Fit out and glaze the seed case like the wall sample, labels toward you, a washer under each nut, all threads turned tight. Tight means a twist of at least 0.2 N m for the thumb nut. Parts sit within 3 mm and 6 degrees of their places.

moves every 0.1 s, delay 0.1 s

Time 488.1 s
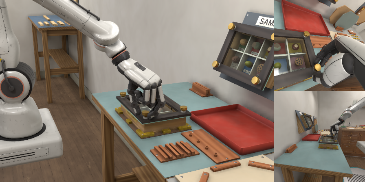C520 R510615525501600501594500466027t521542676i534590678m509590678r486557593l470555584e389499516

R500499500500509500500t500503500i500495500m500496500
R500500500500521500500r500500501l500500501
R500499501500532500500t500503500i499500500m500496500
R500500501499539500500t500503500i500501499
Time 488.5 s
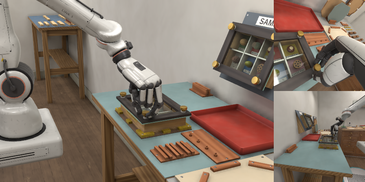C520 R510614525501600501583500445021t522545676i534588678m509588678r486557594l470555585e392499516

R501500501499546501500t500504499i499495499m500497499r500500499l500500499
R501501501500549501500t501512496i499490497m499494497r500500496l501500496
R501501501500551501500t502520493i498487497m499491496l501501496
R501501500500552502500i498490497m499491496r500500496l502501496
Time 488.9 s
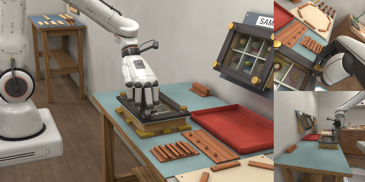C520 R511614525502600501528500404017t521548676i534586678m509585677r486557592l470555583e409499521

R501500500500552502500t503519494i498490497r500500496l501501496
R501500500501551501500r500500496
R501501499501551501500r500501496l500501497
R501501499501551501500t504519494r500501496l500501497
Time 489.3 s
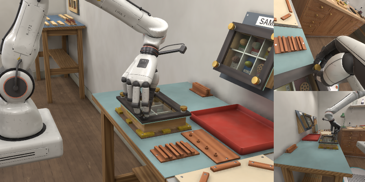C520 R511614525502600500451501413016t520548675i534585678m508585677r486557587l470557578e431504528

R501500498501552501500
R500500498502551501500i498489497r499501496l500501497
R500501498502551500500
R500500498502552500500
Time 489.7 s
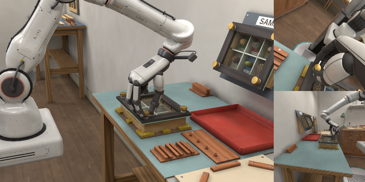C520 R511614525501600499404501473016t520548675i534585678m508585677r486558582l470558575e446511526

R500500498502552500500r500502498l500501498
R499500498502543500500
R499500498502523499500
Rr499502499
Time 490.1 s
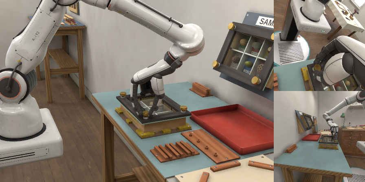C520 R511614525500600499408500540015t520548675i534585678m508585677r486559580l469559572e449512518

hold
hold
R500500499t503512497i499494498m500495498
R500500499500497500500t500502500i500499500m500499500r500499500
